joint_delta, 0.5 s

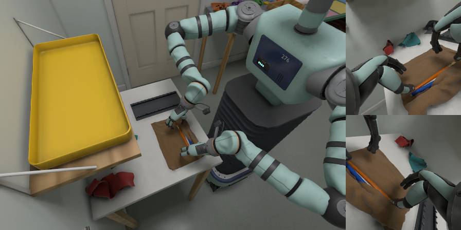R joints 81 39 -87 111 67 -94 127, 468 -41 54, -6 0 -100, 100 0 -6, 39, tips 13 14 105, 18 65 105, 4 65 105. L joints 53 56 -66 119 42 -61 108, 472 89 54, 1 -41 -91, -100 7 -4, 41, tips 13 -12 104, 18 -66 106, 3 -66 105. Torso joints 228. Base. Camera 676 337 709, -26 -53 -80, -91 40 3

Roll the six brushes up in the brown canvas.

R484562500467436596411501t500499500i500501500m500500500 L596435465408616335495499t500501500i500500500m500500500 B500500500
